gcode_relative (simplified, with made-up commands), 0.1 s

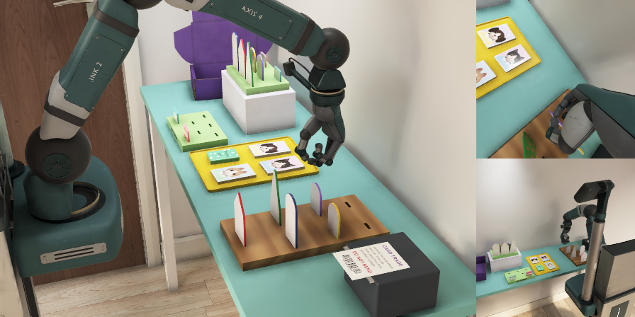R 518 -39 110, -60 -11 -79, 78 15 -61, 0, tips 18 37 106, 18 57 108, 6 44 74. Base. Camera 85 -1108 714, 24 86 -45, 96 -28 -4

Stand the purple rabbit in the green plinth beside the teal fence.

G91 G1 X2.3 Y-8.6 Z-3.8 A0.0 B0.0 C-2.6 S0.0
